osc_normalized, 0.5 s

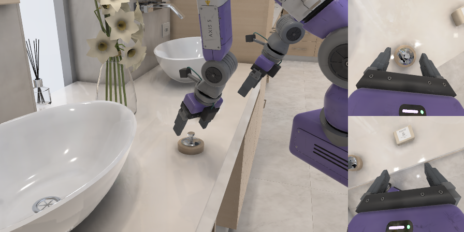R 499 25 129, 40 28 -87, 57 -82 0, 94. L 419 283 73, 50 5 -86, 10 -99 0, 78. Camera -338 708 465, 83 -41 -38, -44 -90 0

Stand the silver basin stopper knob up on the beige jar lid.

[0.000, 0.000, 0.000, 0.000, 0.000, 0.000, -1.00, -0.023, 0.127, 0.513, -0.013, 0.132, 0.062, -1.00]
